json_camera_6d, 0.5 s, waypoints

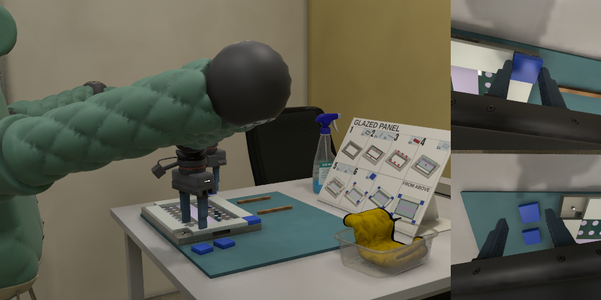R -74 169 1222, 3 98 18, -64 -12 76, 56. L -54 122 1644, 3 98 18, 90 -10 41, 39. Camera 476, -3 -98 -18
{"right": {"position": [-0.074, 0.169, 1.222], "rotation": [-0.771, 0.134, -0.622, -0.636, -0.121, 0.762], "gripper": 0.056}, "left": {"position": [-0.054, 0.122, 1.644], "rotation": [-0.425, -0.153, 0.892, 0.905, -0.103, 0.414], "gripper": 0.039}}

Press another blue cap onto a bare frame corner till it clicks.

{"right": {"position": [-0.074, 0.169, 1.222], "rotation": [-0.772, 0.134, -0.622, -0.635, -0.121, 0.763], "gripper": 0.056}, "left": {"position": [-0.052, 0.121, 1.643], "rotation": [-0.424, -0.152, 0.893, 0.905, -0.103, 0.412], "gripper": 0.029}}
